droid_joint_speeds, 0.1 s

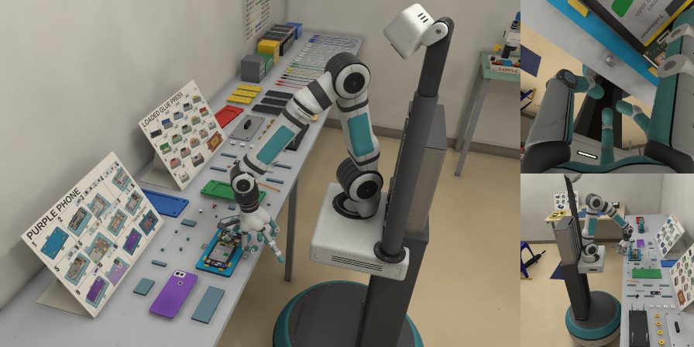R joints -30 7 134 9 50 134, 324 185 37, -22 1 -97, -34 -94 7, 28, tips 0 -22 132, 112 -36 130, 13 18 133, -13 18 133, -112 -36 129. Torso joints 521. Base. Camera 33 1184 1033, 23 -79 -57, -96 -29 1

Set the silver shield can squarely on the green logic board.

[0.02, 0.04, -0.05, -0.01, 0.01, -0.02, 0.82, 0.000, 0.000, 0.000, 0.000, 0.000, 0.000, 0.000, 0.000, 0.000, 0.000, 0.000, 0.000, 0.000, 0.000, 0.000, 0.000, 0.000, 0.000, 0.00]
